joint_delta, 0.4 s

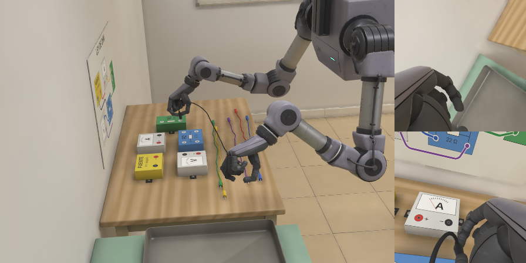R joints 13 22 99 23 -78 34, 547 -364 111, 0 35 -94, 91 -38 -14, 0, tips 14 36 107, 22 56 110, 5 45 63, -12 42 56, -28 39 51. L joints 0 14 131 0 -83 -15, 461 360 207, 21 38 -90, -96 24 -12, 10, tips 16 -29 108, 22 -64 110, 5 -44 74, -11 -40 66, -27 -38 60. Torso joints 599. Base. Camera 704 1511 918, -11 -90 -42, -99 14 -6

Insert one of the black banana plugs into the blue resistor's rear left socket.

R515506434748569381501t504515492i499484489m500500500r500500500l500500501 L500501500501500501501t500500499i500501500m500500500r500500500l500500500 B500500500
